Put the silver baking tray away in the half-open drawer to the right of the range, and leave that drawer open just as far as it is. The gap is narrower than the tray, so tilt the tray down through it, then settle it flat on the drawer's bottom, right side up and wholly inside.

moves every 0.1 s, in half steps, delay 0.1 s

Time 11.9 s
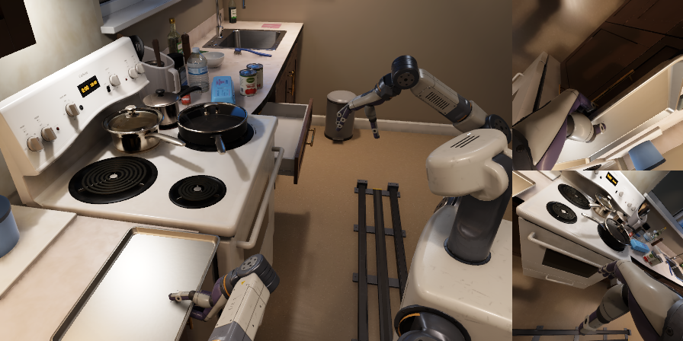C532 R577642533500600500413500550096t515488623i521606624m504606625r487607622l472604602e667640517 L452689414402498521503400504000t515461624i521447626m504447626r487448623l471449610e484655330

L510442499493500507500t503473486i500521490m501512493r502509496
L516428500t503475488i502522490r501506497
L526418504497500504500r501507497
L536410505m501512494
L544410506e504450517
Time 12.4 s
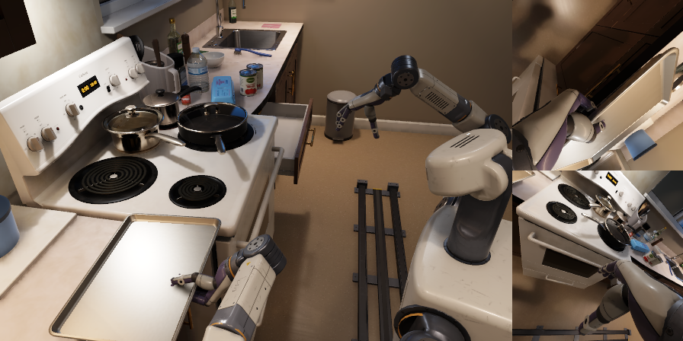C532 R577642533500600500413500550096t515488623i521606624m504606625r487607622l472604602e667640517 L456674414403497522506401511000t517459623i520445626m504447626r487449622l473452609e484648332

L548414505e509444525
L555418508e515426526
L561422510e527404526
L567426511e539392525
L565434511t501475488r501507496l499501500e545396522
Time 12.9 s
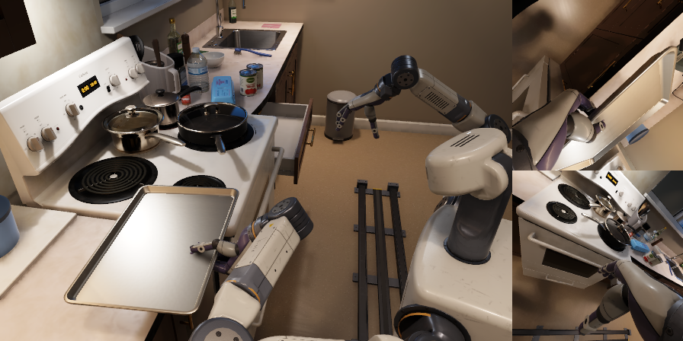C532 R577642533500600500413500550096t515488623i521606624m504606625r487607622l472604602e667640517 L469652416403497522506401511000t517459623i520445626m506447626r487449623l473452609e488629338

L541458508e532434515
L514486502
hold
Lt500475488l501500499
hold
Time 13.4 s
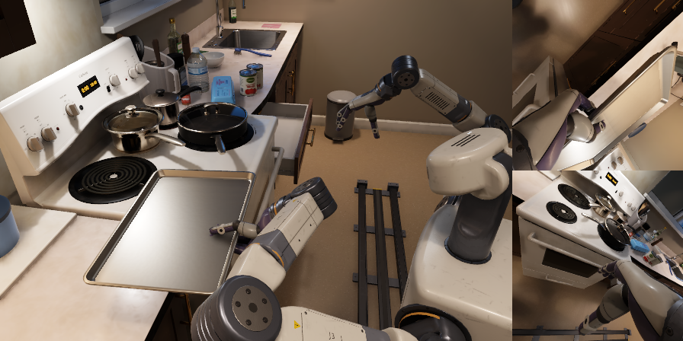C532 R577642533500600500413500550096t515488623i521606624m504606625r487607622l472604602e667640517 L478643417402497522506401511000t517459623i520446626m506447626r487450622l472452609e494615341

B500498500
L502496500501500504500 B501495500
B503491500
B504488500
L501498504501500504500 B505484500
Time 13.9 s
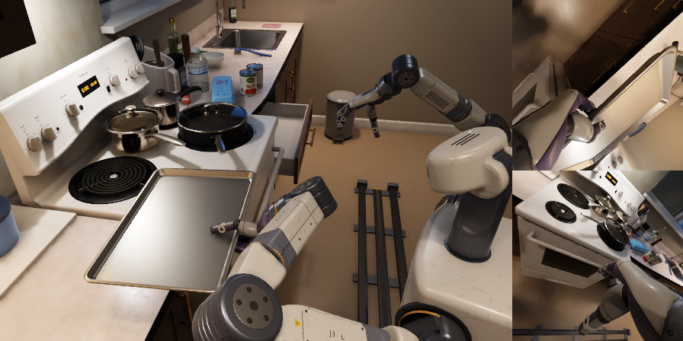C532 R578642534500600500413500550096t515488623i521606624m504606625r487607622l472604602e668640519 L479643419402496522506401511000t516459623i520446626m506447626r487450622l473452608e494615343

Lr502508496 B507481500
B508477500
B508474500
B509471500
L502496500 B510468500
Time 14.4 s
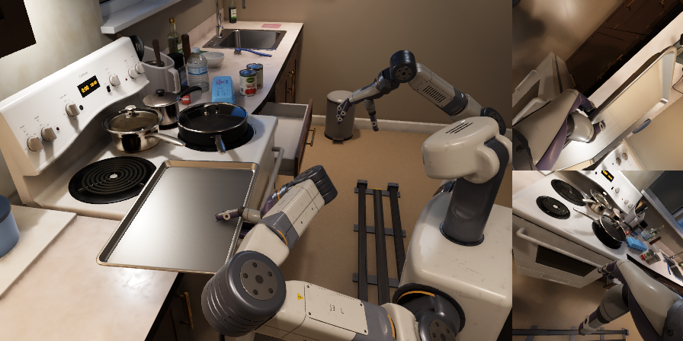C532 R580642546500600500413500550096t515488623i521606624m504606625r487607622l472604602e670640531 L481643431403496522506401511000t516459623i520446626m506447626r487450622l473452608e497615355

Lt499476488 B512464500
B513461500
B513459500
B514456500
B516453501
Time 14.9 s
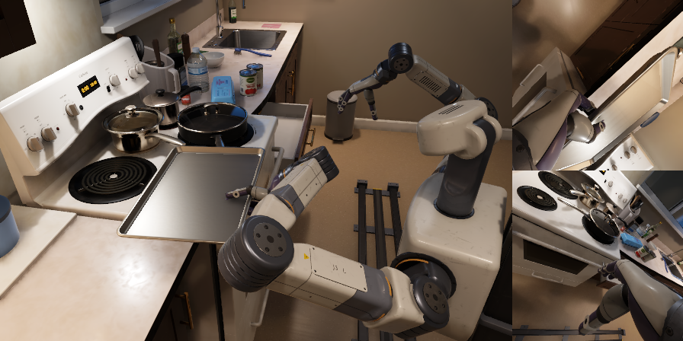C532 R585643567500600500413500550096t515488623i521606624m504606625r487607622l472604602e675640551 L486643452403496522506401511000t516459623i520446626m506447626r487450622l473452608e501615375

B516451501
B516448500
B518445500
Lt499476489m499512493r503509495 B519443500
B519441500
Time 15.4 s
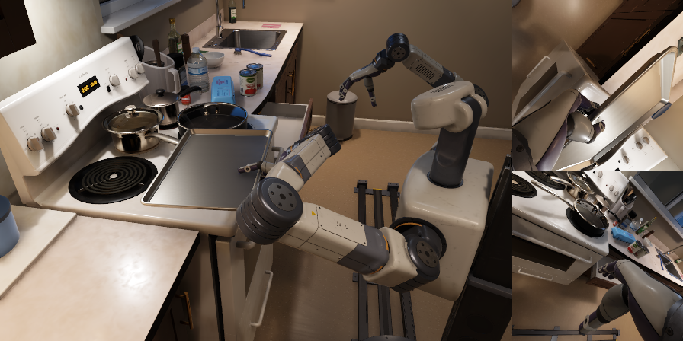C532 R591642595500600500413500550096t515488623i521606624m504606625r487607622l472604602e681640580 L492643480402496522507401511000t516459623i520446626m506447626r487450622l473452608e507615404

B519439500
Lt498476489m499512494r501507496 B520438500
B521435500
Lm500510495 B521434501
Lm503508496r501506496 B522433501
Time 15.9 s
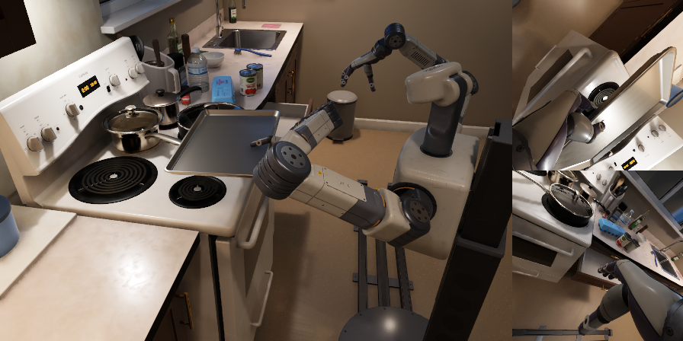C532 R598642630500600500413500550096t515488623i521606624m504606625r487607622l472604602e688640615 L499643515402496522507401511000t515460623i520446626m502448625r488450622l473452608e515615439

B522432500
B522430500
Lt499477489m501511494r501506497 B523430500
B523429500
B522429500
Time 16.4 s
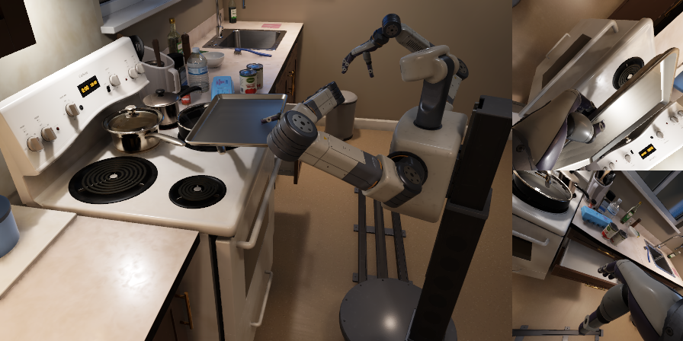C532 R606642669500600500413500550096t515488623i521606624m504606625r487607622l472604602e696640654 L508643554402496522507401511000t515460623i520446626m504447626r488449621l473452609e523615478

B523428500
B523429500
B523429501
B523428501
B522430500
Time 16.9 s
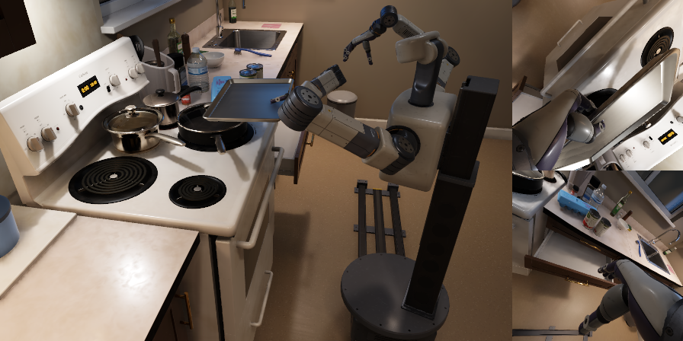C532 R615642710500600500413500550096t515488623i521606624m504606625r487607622l472604602e705640695 L516643594402496521506401511000t515460623i520446626m504447626r488449621l473452609e532615518

B523430500
B523430500
B521432500
B521433500
B522433501
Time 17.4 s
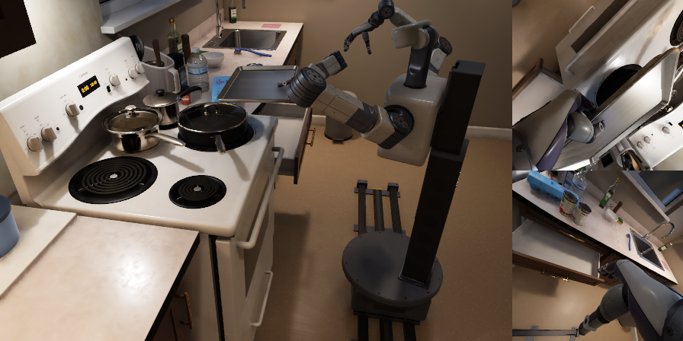C532 R623643750500600500413500550096t515488623i521606624m504606625r487607622l472604602e713640735 L525643634402496521506401511000t515460623i520446626m504447626r488449621l473452609e541615558

B521435501
B520436500
Lt499478490i499522489r500505497 B519439500
B519441500
Li499521490 B518443500
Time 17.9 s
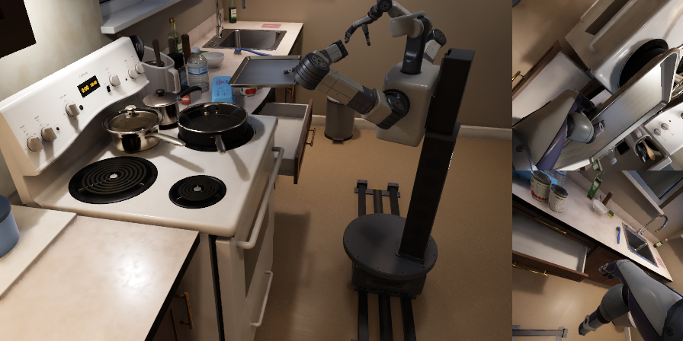C532 R632643790500600500413500549096t515488623i521606624m504606625r487607622l472604602e722640778 L533643674402496521507401511000t516460623i521446626m504447625r488449621l473452609e550615601

Lt498477490i497518492 B517445500
B517448500
B517449500
Li493513494m500510495 B515452500
B514454500
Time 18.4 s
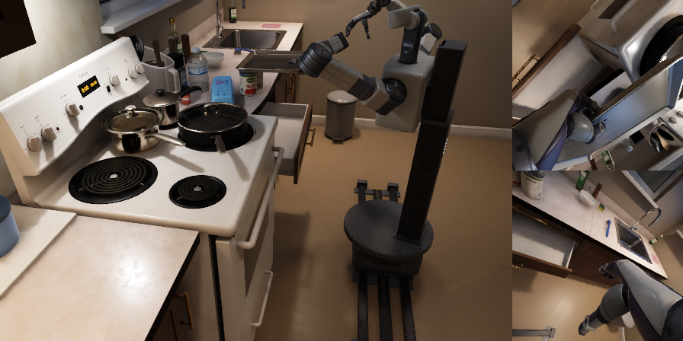C532 R637642817500600500413500549096t515488623i521606624m504606625r487607622l472604602e727640802 L539643701402496521507401511000t516461624i528448626m504448625r487449621l473450609e555615625

Lt499476489i493514493l501502499 B513458501
Lt501478490i496520490m502510495l502502499 B513461501
Li498522490r501505498 B512464500
B510466500
B509470500
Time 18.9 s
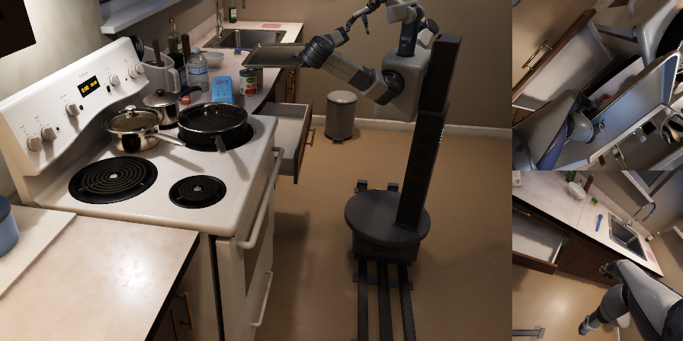C532 R642642841500600500413500549096t515488623i521606624m504606625r487607622l472604602e732640826 L544643725402496521506401511000t514460623i522445626m504447626r487449621l473451609e560615648

Li499522489m501511494l501501500 B509473500
B508477500
B506480500
B505483500
B504487500
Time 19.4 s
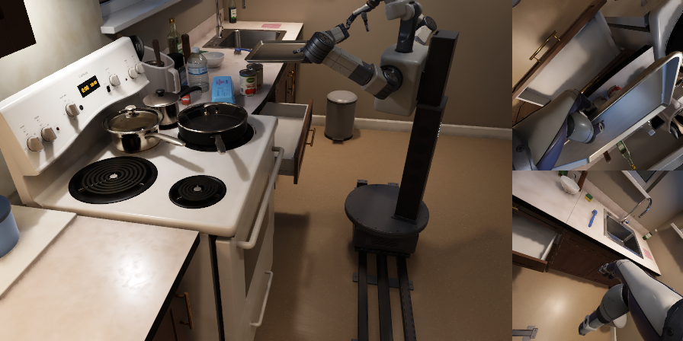C532 R645643855500600500413500549096t515488623i521606624m504606625r487607622l472604602e735640840 L547643739402496521506401511000t514460623i521446626m504447626r488449621l473451609e563615663

B503491500
B502494500
Lt502478490i499521490r501504498l501502499
hold
hold
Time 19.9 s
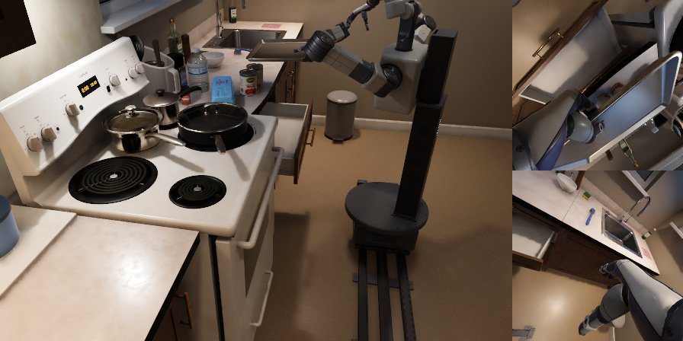C532 R646643860500600500413500549096t515488623i521606624m504606625r487607622l472604602e736640845 L548643744402496521506401511000t514460623i520446626m504447626r488449621l473451609e564615668

hold
hold
hold
hold
hold
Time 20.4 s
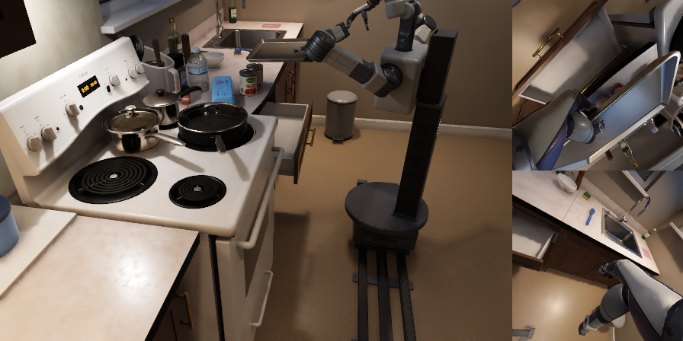C532 R646642860500600500413500549096t515488623i521606624m504606625r487607622l472604602e736640845 L548643744402496521506401511000t514460623i520446626m504447625r488449621l473452609e564615668

L531490492497500492500e518470498
L562484486491502479500t503478491m500511494r500503499l501502499e539442495
L573480486489502474500e547436492
L566484487489500474500e547444494
L554490487488498472500i499522490m502509496r501504498e534460501
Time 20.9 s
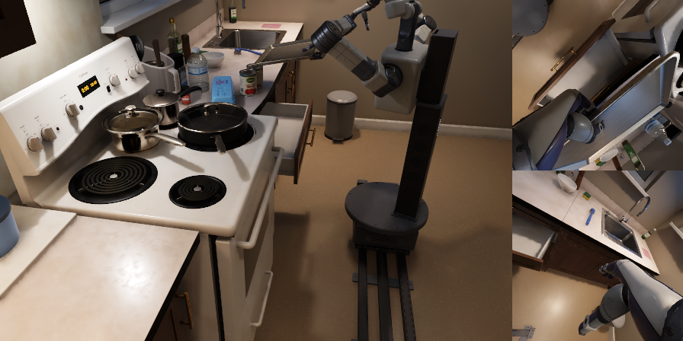C532 R647642860500600500413500549096t515488623i521606624m504606625r487607622l472604602e736640845 L560641741403514522490402518000t514460623i520446626m502447625r487449621l472452608e571606667

L548496488488496470500e526470504
L544498492488496470500e524474505
L539502493488496472500i497520490m501510494r500503499e517484508
L529518496489496476500e500498512
L516538498491496481500e488510515
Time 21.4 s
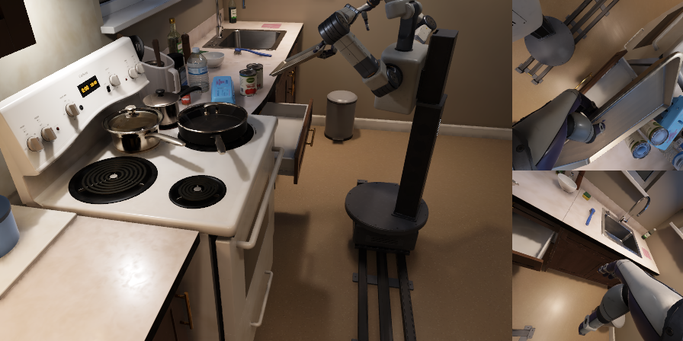C532 R646642860500600500413500549096t515488623i521606624m504606625r487607622l472604602e736640845 L573643739411543515463412530000t515461624i523447626m504448625r487449621l473452608e577598668

L508568499494498485500t503477490i496518491m501510495e479520517
L506590499495498489500e473528519
L504596499e473530521
L500594500500500498500e475530521
L490592503502500500500e475532521
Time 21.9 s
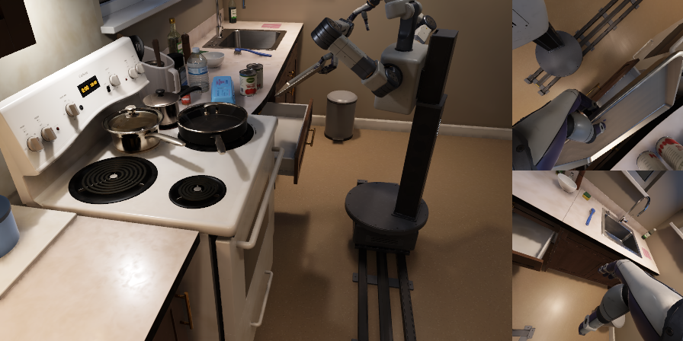C532 R646642860500600500413500549096t515488623i521606624m504606625r487607622l472604602e736640845 L574665738417554511452419534000t516461624i525447626m505448625r487449621l473452609e572604673

L481594504e465548521
L475592505501500504500e465554521
L469592506e469552520
L467590508503502505500e474548517
L462586509r501504498l501503499e478546515
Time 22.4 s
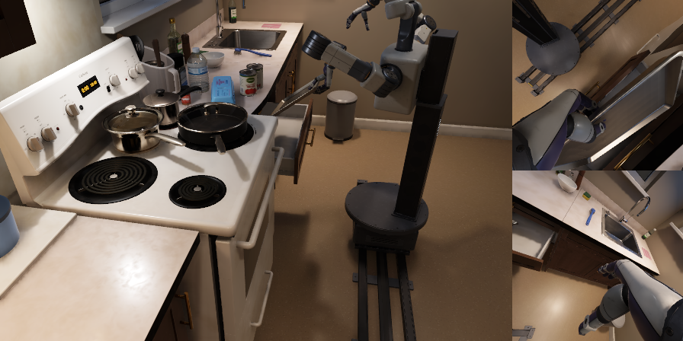C532 R646642860500600500413500549096t515488623i521606624m504606625r487607622l472604602e736640845 L567691740416554511452419534000t516461624i525447626m505448625r487449621l473451609e563617679

L456584510503500506500e479546517
L448582511503500506500e480548513
L442578512503502508500e482548512
L436576513505502509500i494519491l502503499e485548508
L431572515507502509500e487546506
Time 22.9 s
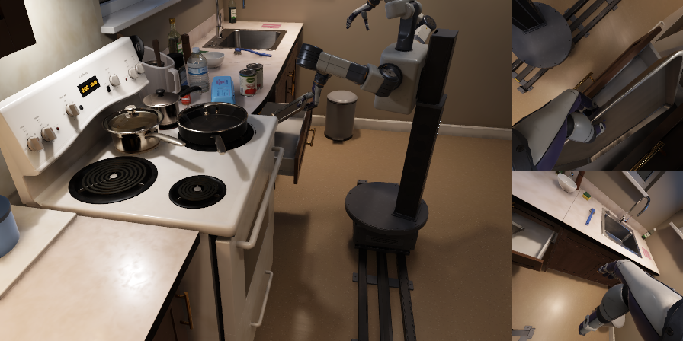C532 R646642860500600500413500549096t515488623i521606624m504606625r487607622l472604602e736640845 L553714743415550512456417533000t516461624i525447626m505448625r488449621l474452609e557631683

L429568515507502511500
L425564516508502513500t503478490i497522489
L421562517512502516500e487568492
L421558515514502516500e488570484
L421556514514502516500
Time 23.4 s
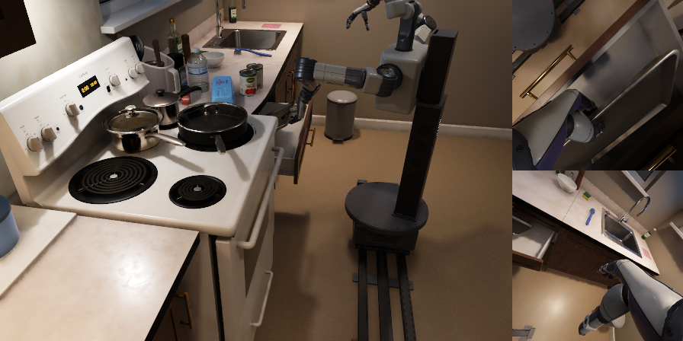C532 R646643860500600500413500549096t515488623i521606624m504606625r487607622l472604602e736640845 L533734747411542516463411527000t516460623i522446626m504448626r488449621l474453609e553645684

L425550514516502514500
L435544515517500510500e497550492
L442540514517498506500e498558482
L450534509516498504500
L467516506511500506500
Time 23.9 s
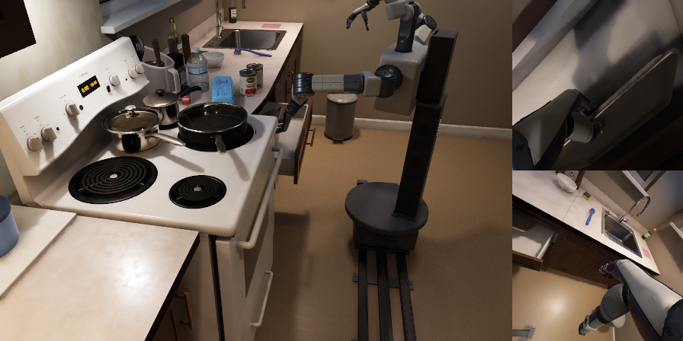C532 R646643860500600500413500549096t515488623i521606624m504606625r487607622l472604602e737640845 L515748751408533520469406515000t516460623i522446626m504448626r488449621l474453609e552661682

L488500502
L500496502
Lt503477490i497520490r501503499l501504498
hold
L500496500
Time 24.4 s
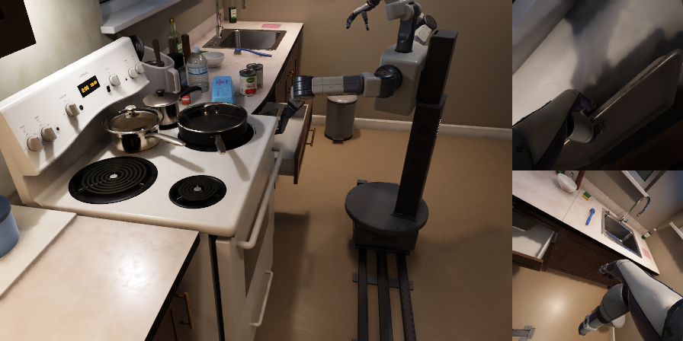C532 R646642860500600500413500549096t515488623i521606624m504606625r487607622l472604602e737639844 L512749751407531521471405513000t516461623i522447625m504448625r488449621l473452609e552664682

L500494500504500501500
hold
hold
hold
L502508502501498490500t502488496i498510496m500505498r500501499l501502499
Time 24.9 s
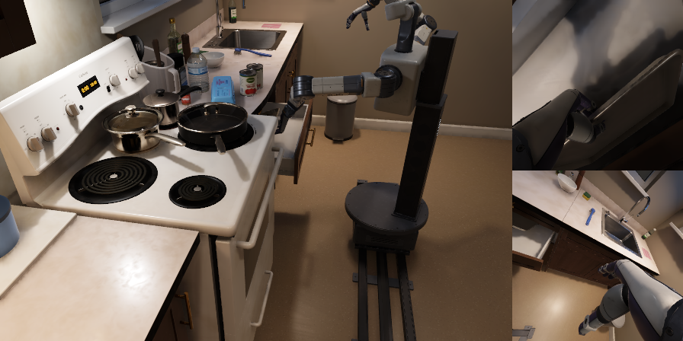C532 R646642860500600500413500549096t515488623i521606624m504606625r487607622l472604602e737639844 L512749751408532521470405512000t516461624i523447625m505448625r488449621l473453609e552664681

L502518502503494478500t501500500i500501500m500501500r500501500l500501500
L502522500503494476500t500502500i500497500m500497500r500498500l500498500
L500524498503496478500t500503499i501495500m500495500r500496500l502499499
L500524498501498480500t500508500i501484501m500487500r500488500l500489499
L502522498498498482500t500523499i500479500m500478500r500479500l500471498
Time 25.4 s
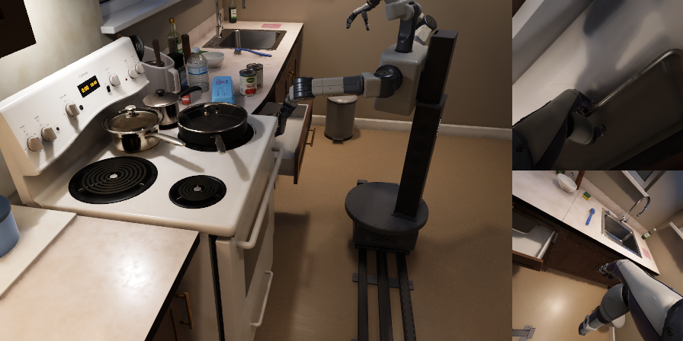C532 R646642860500600500413500549096t515488623i521606624m504606625r487607622l472604602e737639844 L513755751414547518454412510006t515465624i523444625m504445625r488446621l473447610e553666682

L504518499498500484500t500521501i498484500m500483500r500477500l503466497
L504514501498500486500t500513500i498487499m500486499r500485500l504476496
L504506499498500486500m500493500r500492500l504486496
L508500499498500486500i499496500l499500500
L512498498498500488500m499494501l498506503
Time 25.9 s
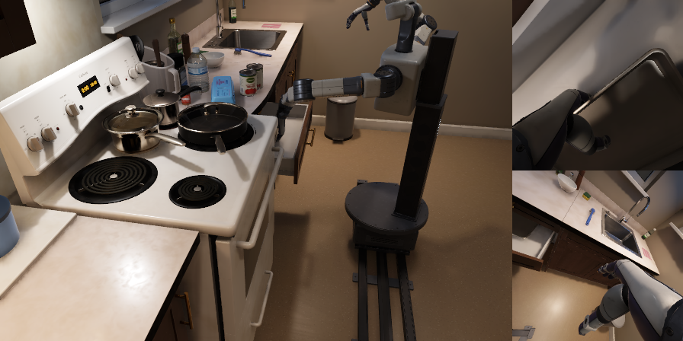C532 R646642860500600500413500549096t515488623i521606624m504606625r487607622l472604602e737639844 L514759751421559517442419512049t515486624i521419625m504425625r488421621l475409606e553668683

L515498496497500490500l498508503
L519496495497500492500i500502500m499494500
L523494495499500494500i500503499l499505501
L529494494499500494500m500496500
L535496493499500494500i500503500l500501500e499486496
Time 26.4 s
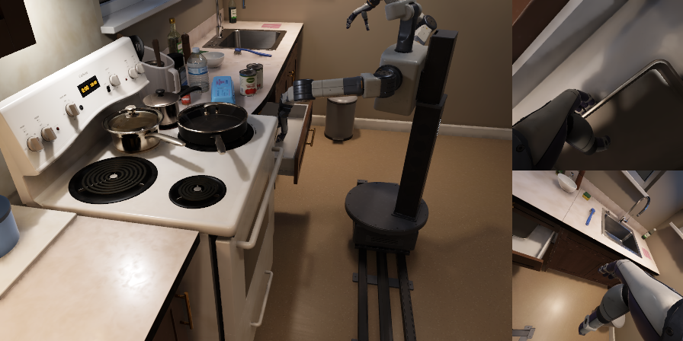C532 R646642860500600500413500549096t515488623i521606624m504606625r487607622l472604602e737639844 L519759750426566516436425513053t515486624i521419625m503418625r488419622l472418609e553667681

L540496491m501501500e499486494
L542492492501500496500m501503500
L538480491m500503500
L529462494i500499500
L521436497500500502500i500499500
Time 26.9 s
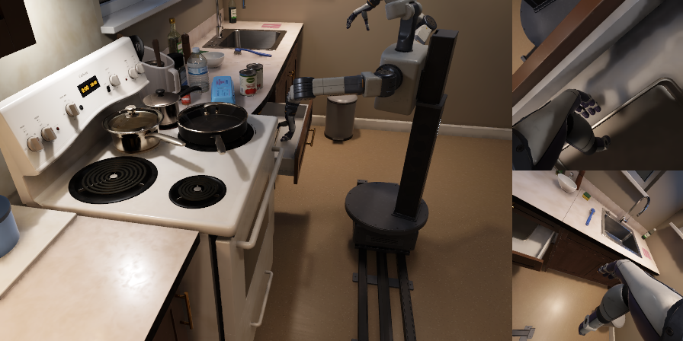C532 R646642860500600500413500549096t515488623i521606624m504606625r487607622l472604602e736640845 L529755748428568516433427514051t515486624i521421625m504420625r488420621l473418609e552664678

L515414496499500504500
L510402497501500506500
L511404495501498506500e504444482
L514408498501500508500
L514406498501500510500
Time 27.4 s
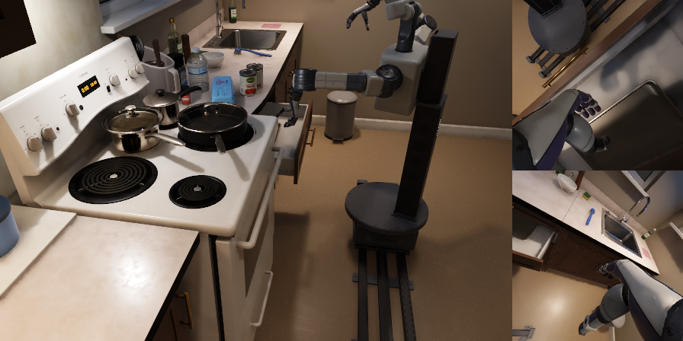C532 R646642860500600500413500549096t515488623i521606624m504606625r487607622l472604602e737640845 L533731747425564516437424513051t515486624i521421625m504420625r488420621l473418609e553652672

L517408496501500510500
L517410496502498512500
L517412496502498514500e512450485
L517420496502500512500e514452490
L512450498501500508500
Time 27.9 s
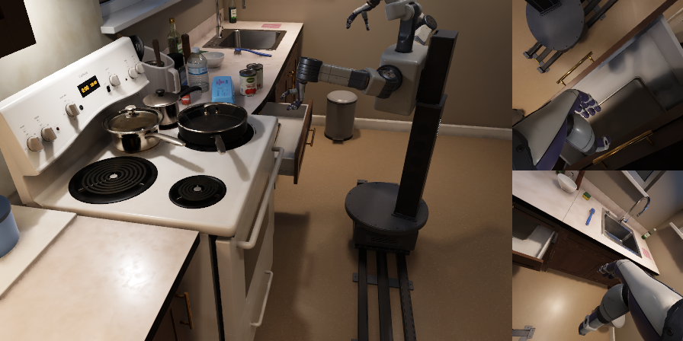C532 R646642860500600500413500549096t515488623i521606624m504606625r487607622l472604602e737639844 L538706746418555517446417511051t515486624i521421625m504420625r488420621l473418609e555639667

L504484499
hold
hold
hold
hold
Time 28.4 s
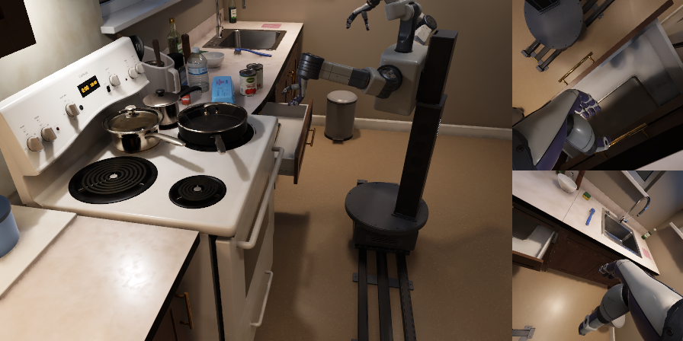C532 R646642860500600500413500549096t515488623i521606624m504606625r487607622l472604602e737639844 L539702746417553517448415511051t515486624i521421625m504420625r488420621l473418609e556635667

hold
L500502500
hold
hold
hold
hold
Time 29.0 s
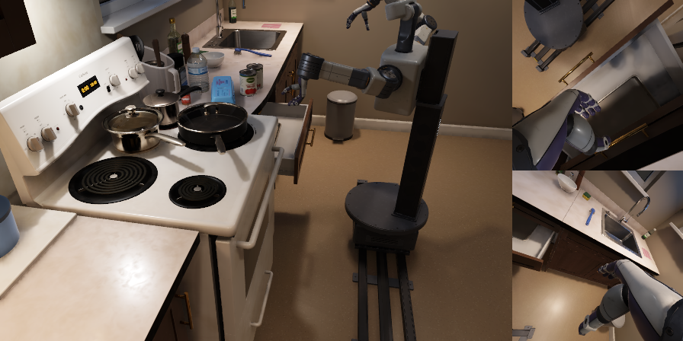C532 R646642860500600500413500549096t515488623i521606624m504606625r487607622l472604602e737639844 L539702746417553517448415511051t515486624i521421625m504420625r488420621l473418609e556635667

hold
hold
hold
hold
hold
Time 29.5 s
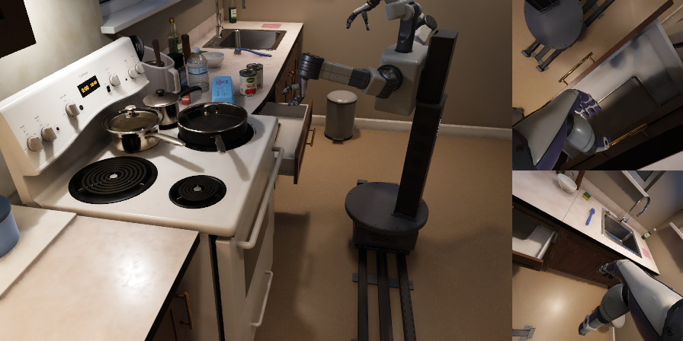C532 R646642860500600500413500549096t515488623i521606624m504606625r487607622l472604602e737639844 L539702746417553517448415511051t515486624i521421625m504420625r488420621l473418609e556635667

done
